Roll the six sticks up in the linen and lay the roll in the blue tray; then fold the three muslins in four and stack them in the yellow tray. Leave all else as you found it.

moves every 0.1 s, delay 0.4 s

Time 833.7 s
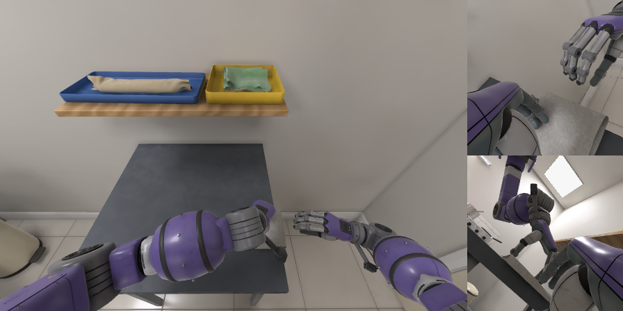C545 R554640310418551527447415500040t515520624i521574626m504574625r487575622e591591247 L523635309500600500450500413057t515489624i521417626m504417625r487417621e437592268 E500545

L504501500
L503501500
L502500500
hold
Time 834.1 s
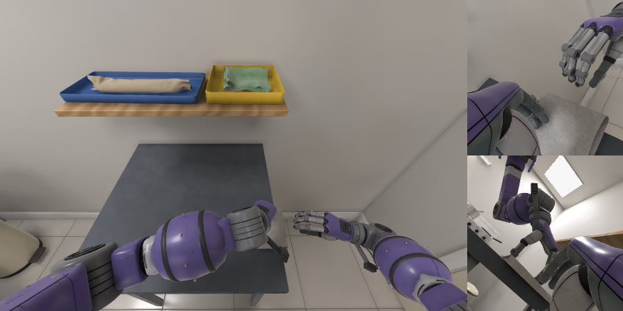C545 R554640310418551527447415500040t515520624i521574626m504574625r487575622e591591247 L524635309500600500450500413057t515489624i521417626m504417625r487417621e438592269 E500545

Lm501500500
hold
hold
L500497500
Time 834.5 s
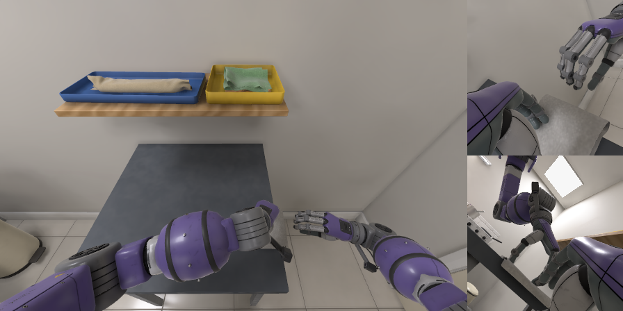C545 R554640310418551527447415500040t515520624i521574626m504574625r487575622e591591247 L525635309500600500450500413057t515489624i521417626m504417625r487417621e439593269 E500545

L498493500
L497487500e496495506
L494484500
R497500500 L488484501501501500500
R493500500 L481486501501502499500
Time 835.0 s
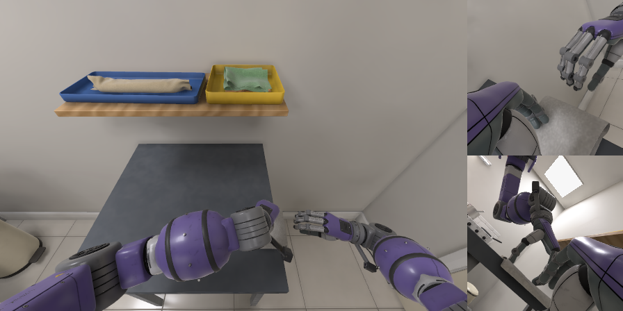C545 R554640310418551527447415500040t515520624i521574626m504574625r487575622e591591247 L525635308500600500450500413057t515489624i521417626m504417625r487417621e439593269 E500545

R489500499 L471488502502503498500
R487500499e495506492 L464491502503504497500t500498500i500501500m499502500r500501500
R485501499500500499500 L460492502504505497500t500495500i500502500m500501500
R485500499 L460491503504505497500t500499500i500501500m500501500
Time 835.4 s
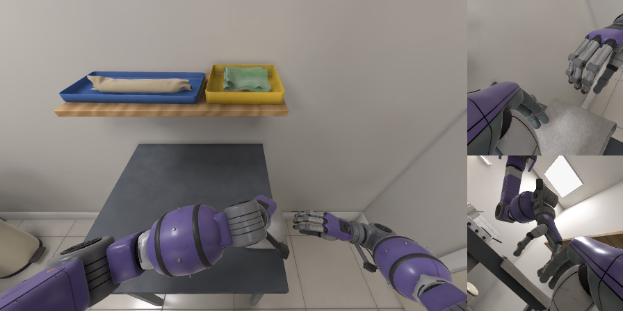C545 R554640310418551527447415500040t515520624i521574626m504574625r487575622e591591247 L522629309500600501449501414057t515489624i521417626m505417625r487417621e436591270 E500545

R485500499 L461492503504505498500e456479488
R485500500 L460492503504505498500t500501500
R485500500 L461492503503505497500
R486500500 L460491502503504497500
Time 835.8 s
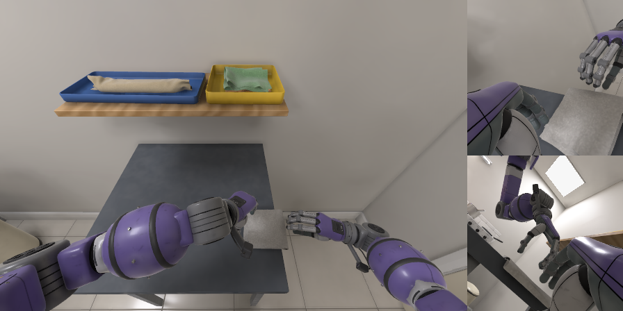C545 R548640310419552526446416500040t515520624i521574626m504574625r487575622e590593244 L507624310505600506444508417053t515486624i521419626m504418625r487418621e420587267 E500545

R486499499 L461493502503502498500
R486499499 L463495502502500499500
R489499500 L466497503500497499500
R493498500t500503500i500496500m500497500r500497500 L467498503499494500500
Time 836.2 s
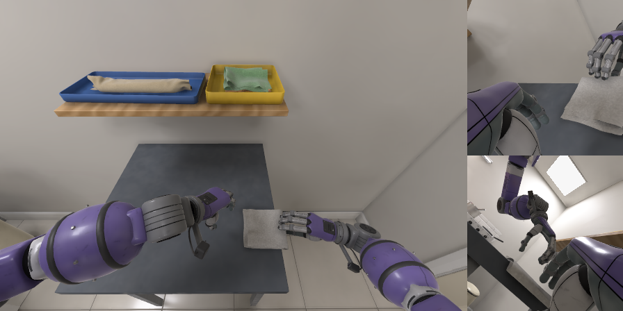C545 R541640310419552526446416500040t515520624i521574626m504574625r487575622e588594242 L490620311509599511439514422054t515487624i521419626m504418625r487418621e402578261 E500545

R498497500t501505500i500497500m500499500r500496500 L466499503499492501500
R501497500t501511498i500494499m500497499r500494500 L467499502499492501500t500503500i500497500m500497500r500497500
R503496500t500503500i500497500m500496500 L466499502499493501500
R503496500t500504500i500497500m500498500r500495500 L467499502499493500500
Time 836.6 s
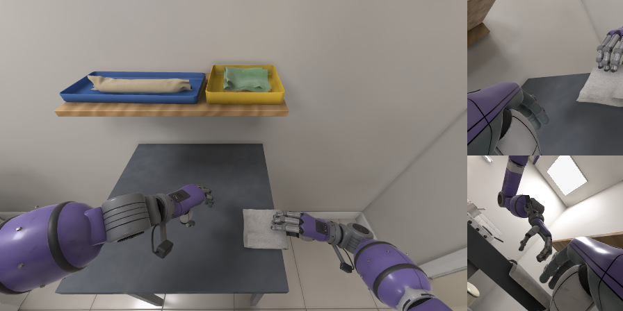C545 R537640310419552526446416500040t515520624i521574626m504574625r487575622e587596240 L477618312511599513439517422054t515487624i521419626m504418625r487418621e390568253 E500545

R503496500t499498501r500498500 L467499503499493500500
Rt500503500i500495500m500495500r500496500 L469499503499493501500
R501498500m500495500 L473499502500494501500
Rt500504500i500495500m500495500r500496500 L480500501500496501500
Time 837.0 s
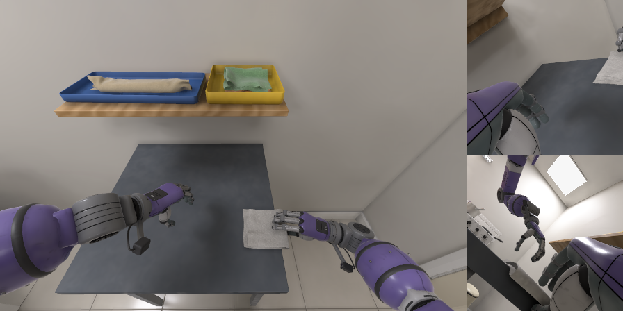C545 R537638310419552526446416500028t515527624i521569625m504570625r487569622e588595239 L461618313508599513449515415059t515490624i521416626m504416625r487415621e384560246 E500545

R501499500t500504500m500495500r500497500 L490500501500498500500
R501499500t500504499i500497499m500499500r500495500 L497500500
Rt500501500i500499500m500499500r500499500 L500500500
Rt500504499i500497499m500499499r500497500
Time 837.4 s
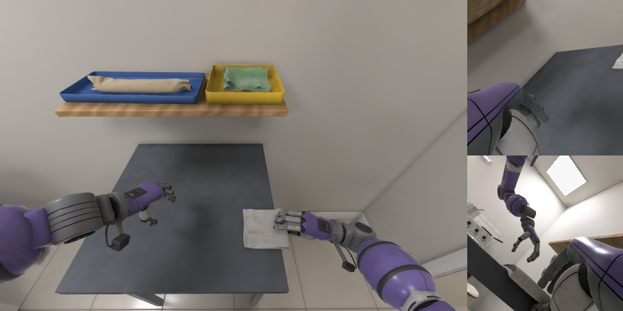C545 R537637310419552526446416500021t515529624i521564625m504566625r487565622e589595239 L449617314506599513457514411059t515490624i521416626m504416625r487415621e379553241 E500545

Rt501509497i499494498m500497499r500497500
R501500500t500501500i500499500m500497500r500499500
Rt500502499i500499500m500499500r500498500
Rt500509497i500496499m500498499
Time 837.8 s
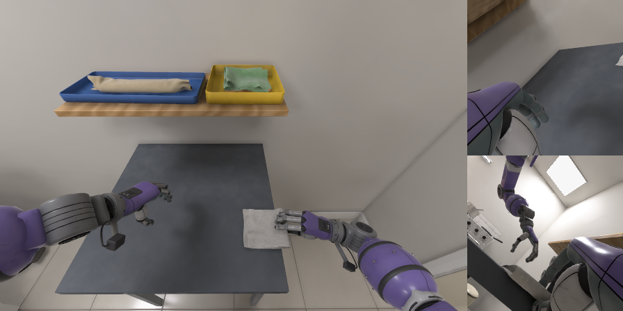C545 R538637310419552526446416500015t515533624i521561625m504563625r487561622e589595239 L447617314506599513458514410059t515490624i521416626m504416625r487415621e379551240 E500545

Rt502518493i499490496m500496498r500498500
hold
R501501500m500497499r500499500
Ri500491497m500497499r500499500
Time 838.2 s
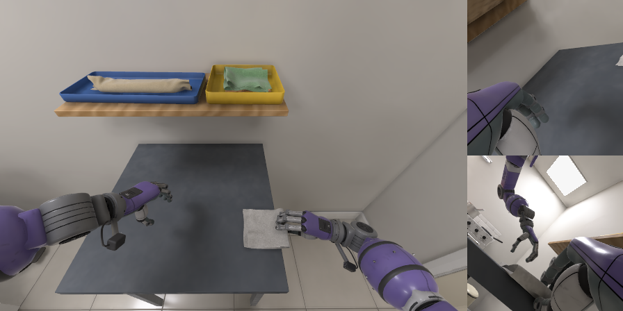C545 R538637310419552526446416500007t516537622i521558624m504560624r487558622e589595239 L447617314506599513458514410059t515490624i521416626m504416625r487415621e379552240 E500545

R501501500
Rt502512495i500490497r500499500
R500501500t501513495m500497499r500499500
R500501500r500499500
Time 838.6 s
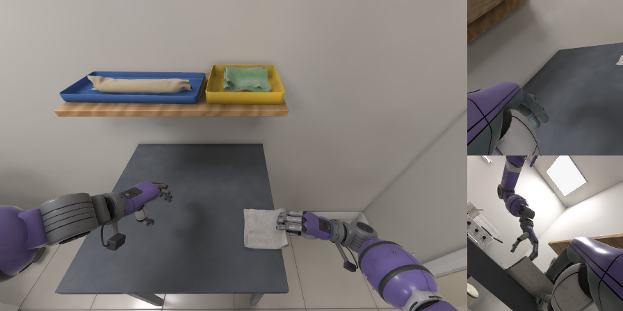C545 R538637310419552526446416500000t516543621i520557624m504558623r487557622e589595239 L447617314506599513458514410059t515490624i521416626m504416625r487415621e379552240 E500545

Ri499489496m501496499r500499500
Rt501514494r500499500
Rr500499500
Rm500496499r500499500
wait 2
R500498500i500488496r500499500
R499496500
R498493501t502515494
R497490501500500501500
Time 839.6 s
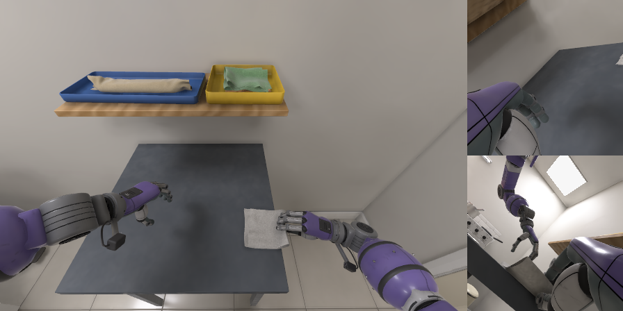C545 R538637310419552526446416500000t516543622i520557625m505557624r487554622e589595239 L447617314506599513458514410059t515490624i521416626m504416625r487415621e379552240 E500545

R496487501
R495485501500500499500i499488495m500495498r500499500
R494483501500500498500t501516493e511494494
R492481501500500497500
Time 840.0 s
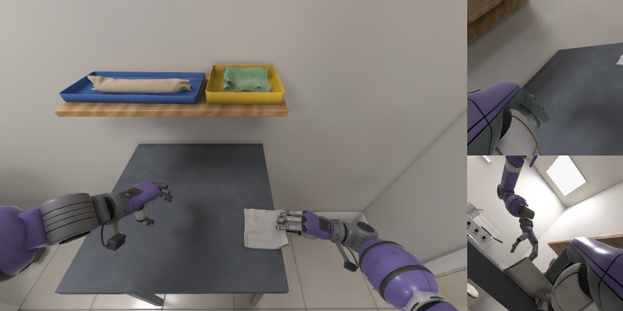C545 R538636310419552526446416500000t516542622i521556625m504557624r487553622e589595238 L447617314506599513458514410059t515490624i521416626m504416625r487415621e379552240 E500545

R492480501500500497500
R492480502500500497500
R492481502500500497500
R492481502500500497500
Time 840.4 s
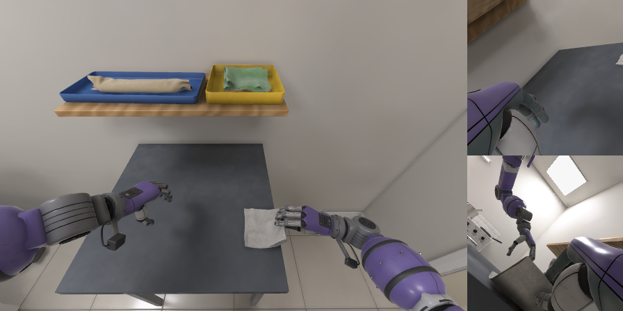C545 R536630310419553526445416500000t516543622i521556625m504556624r487552622e592593236 L447617314506599513458514410059t515490624i521416626m504416625r487415621e379552240 E500545

R493484501500500497500
R495488501
hold
R499498500
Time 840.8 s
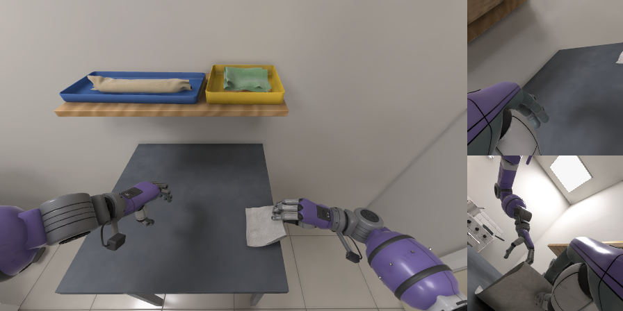C545 R533622311422557526441419500000t516543622i521556625m504556624r487552622e596591234 L447617314506599513458514410059t515490624i521416626m504416625r487415621e379552240 E500545

hold
hold
hold
hold
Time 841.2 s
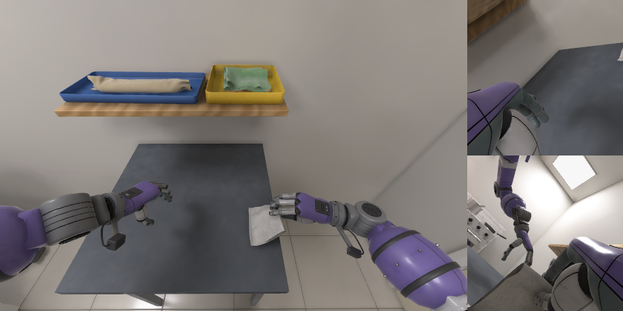C545 R530617311424559526439421500000t516543622i521556625m504556624r487552622e598589234 L447617314506599513458514410059t515490624i521416626m504416625r487415621e379552240 E500545

R500499500
R499494501500500499500
R498487502e508493503
R496479504500500498500
R495473505500500498500
R494470505500500498500
R494469505500500498500
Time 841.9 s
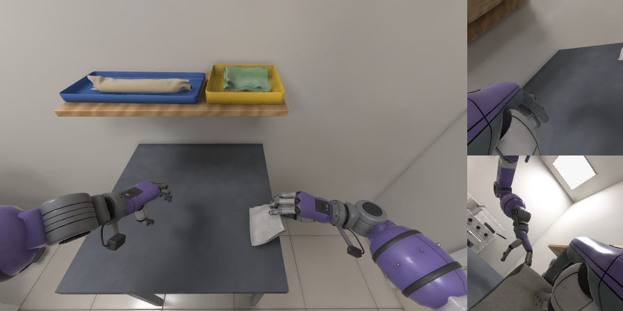C545 R530615312424560526438421500000t516543622i521556625m504556624r487552622e599589234 L447617314506599513458514410059t515490624i521416626m504416625r487415621e379552240 E500545

R494469504500500497500
R494470504
R494471505498503498500e511485508
R493473505495506499500e512483506
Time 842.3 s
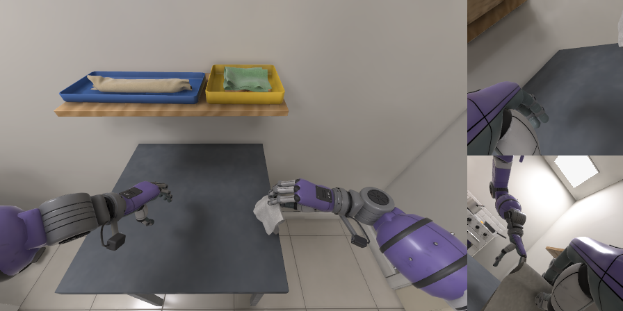C545 R528605313426562526436423500000t516543622i521556625m504556624r487552622e603585236 L447617314506599513458514410059t515490624i521416626m504416625r487415621e379552240 E500545

R493476505493509499500
R494477506491512500500
R494477506490514500500
R493478505490514500500
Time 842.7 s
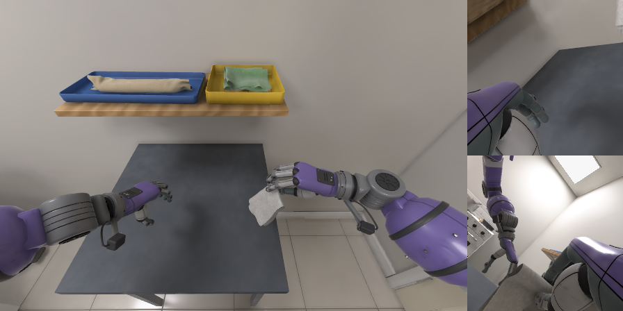C545 R525591316429565527433426504000t516543622i521556625m504556624r487552622e607579239 L447617314506599513458514410059t515490624i521416626m504416625r487415621e379552240 E500545

R493478505490513500500
R493478506490513500500
R495481505491512500500
R496484503493509500500
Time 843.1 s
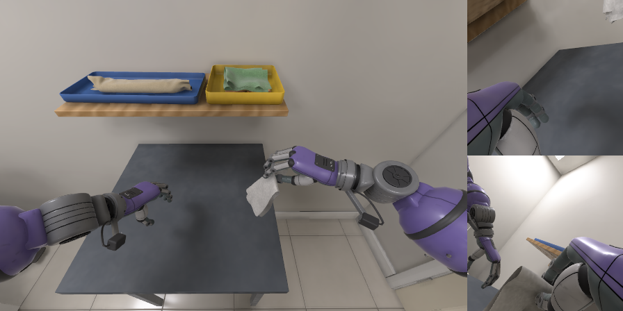C545 R523582318435570530435428525000t516543622i521556625m504556624r487552622e613571240 L447617314506599513458514410059t515490624i521416626m504416625r487415621e379552240 E500545

R496486502493508500500e504478510
R495484503492509500500e500495507
R494481505491512500500e495509508
R494479507491514499500
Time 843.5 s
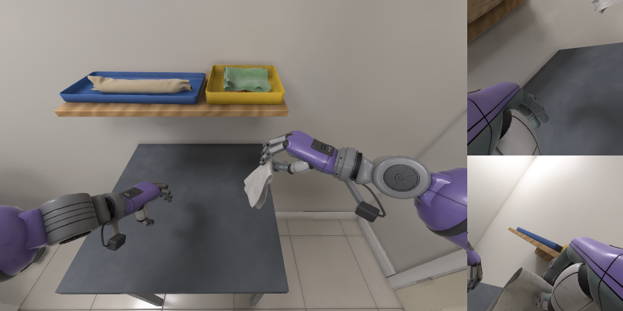C545 R521574320440574531441433545000t516543622i521556625m504557624r487552622e619555246 L447617315506599513458514410059t515490624i521416626m504416625r487415621e379552240 E500545

R494478508493515498500
R494478508495515496500
R494479508498515494500
R493480509499515492500
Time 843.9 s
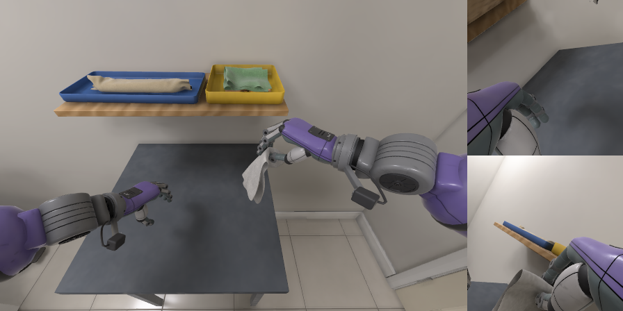C545 R518567322445578531448440560000t516543622i521556625m504557624r487552622e619552250 L447617314506599513458514410059t515490624i521416626m504416625r487415621e379552240 E500545

R493481509499515492500
R493481508499514492500
R493481508499514491500
R493481508499515491500
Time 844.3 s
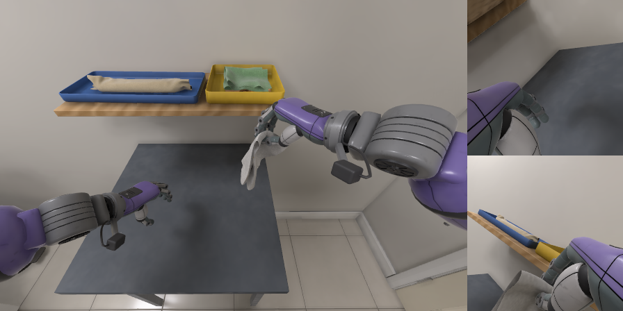C545 R517559325455582535457446572000t516543622i521556625m504557624r487552622e613557259 L447617314506599513458514410059t515490624i521416626m504416625r487415621e379551240 E500545

R493481509499515491500
R493482509499514492500
R493481509499514492500
R493481509499515491500
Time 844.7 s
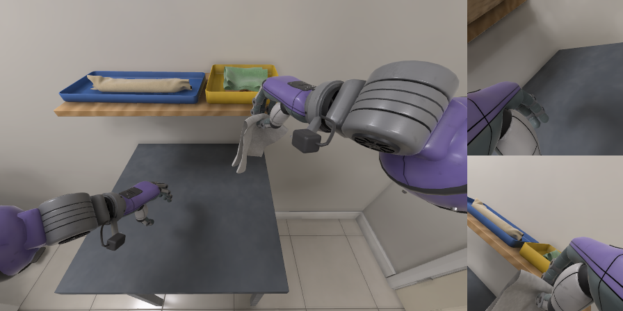C545 R514550329475587542469452582000t515543622i521556625m504557624r487552622e602557275 L447617314506599513458514410059t515490624i521416626m504416625r487415621e379551240 E500545

R493481509499515491500e467469524
R493482509499514492500e472462518
R493482508499514492500e477453514
R494484507499512493500e483451508
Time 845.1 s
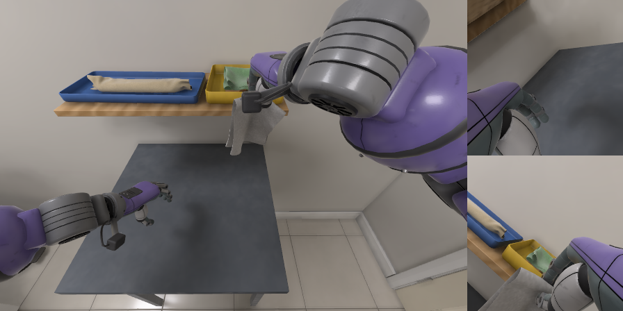C545 R512543333494590544481456588000t515543622i521556625m504557624r487552622e587549289 L447617314506599513458514410059t515490624i521416626m504416625r487415621e379551240 E500545

R495486506500510494500e489452503
R498491504500506497500e494470500
Re498486499
hold
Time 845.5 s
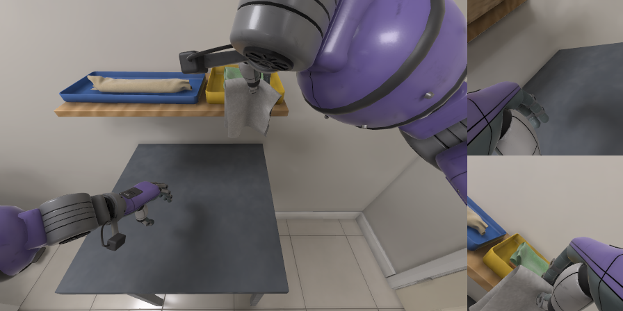C545 R510535336514590541495459591000t515543622i521556625m504557624r487552622e575534297 L447617314506599513458514410059t515490624i521416626m504416625r487415621e379552240 E500545

R500500500
hold
hold
hold
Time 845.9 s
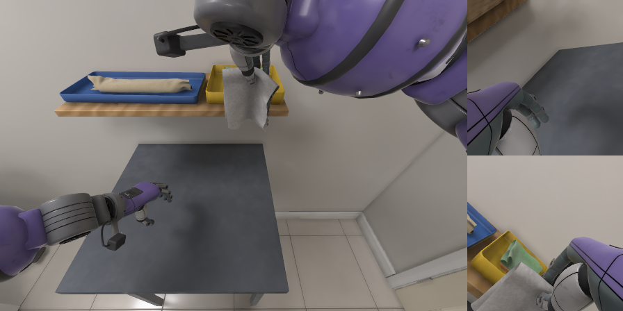C545 R509532338521589540500459591000t515543622i521556625m504557624r487552622e572521298 L447617315506599513458514410059t515490624i521416626m504416625r487415621e379552240 E500545

hold
hold
hold
hold
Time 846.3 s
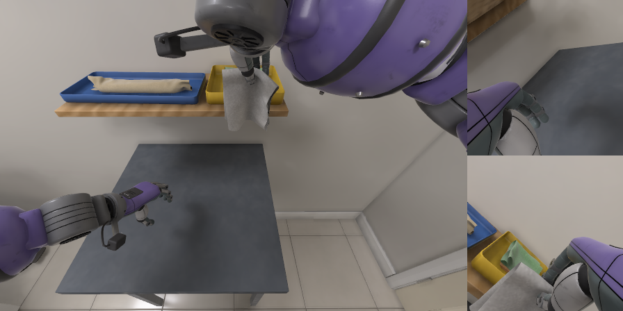C545 R509533338520589540500459591000t515543622i521556625m504557624r487552622e572521298 L447618315506599513458514410059t515490624i521416626m504416625r487415621e379552240 E500545

hold
hold
hold
R500501503499500499500
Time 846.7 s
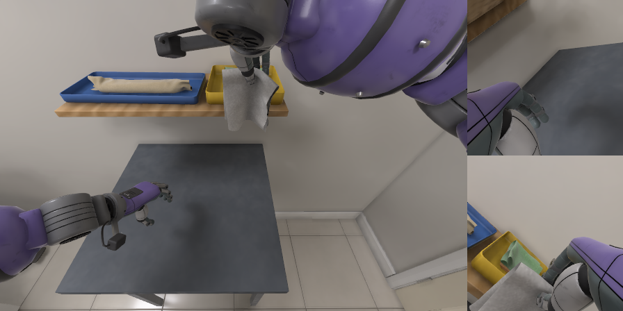C545 R509533338520589540500459591000t515543622i521556625m504557624r487552622e572521298 L447618315506599513458514410059t515490624i521416626m504416625r487415621e379552240 E500545

R500501507497500499500e501494499
R500502511495500500500e501493499
R500502513494500501500e501493499
R500504515493500500500e501493499
R500502516494500500500e499492499
R500503515494500500500e499493499
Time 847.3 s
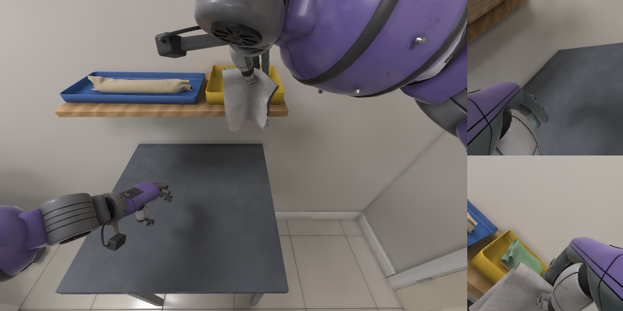C545 R509533339521590538500461592000t515543622i521556625m504557624r487552622e572520298 L447618315506599513458514410059t515490624i521416626m504416625r487415621e379552240 E500545

R500503515493500500500e497495500
R500503515493500500500e495497501
R500504515494500501500e496499501
R500503515495500501500
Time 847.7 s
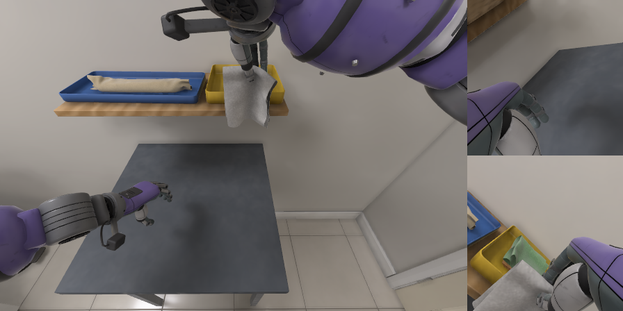C545 R509534345521593530500470595000t515543622i521556625m504557624r487552622e572516298 L447617314506599513458514410059t515490624i521416626m504416625r487415621e379551240 E500545

R500503515495500500500
R500503514496500500500
R499504514497500500500
R500504514497500500500
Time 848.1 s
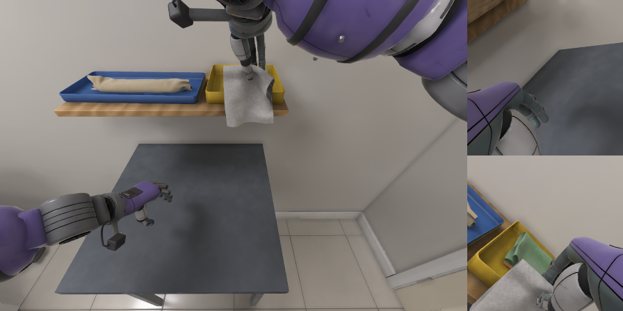C545 R509536351521596520500479598000t515543622i521556625m504557624r487552622e570515298 L447617314506599513458514410059t515490624i521416626m504416625r487415621e379552240 E500545

R500504513497500500500
R500503513497500500500
R500504514497500500500
R500504514497500500500
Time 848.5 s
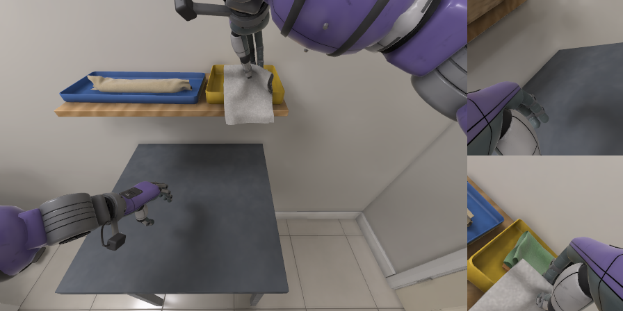C545 R509537356521597514500485599000t515543622i521556625m504557624r487552622e567515299 L447617314506599513458514410059t515490624i521416626m504416625r487415621e379552240 E500545

R500503513497500500500
R500502513497500500500
R500502513498500500500
R500502513498500500500
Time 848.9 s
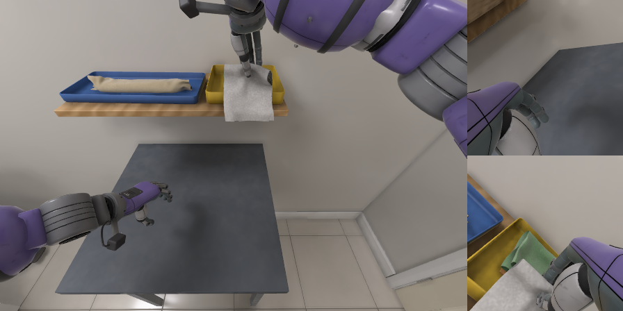C545 R509539362521597509500491600000t515543622i521556625m504557624r487552622e564516300 L447617314506599513458514410059t515490624i521416626m504416625r487415621e379552240 E500545

R500502512498500500500
R499502512498499500500
R500501512498500500500
R500501510498500500500
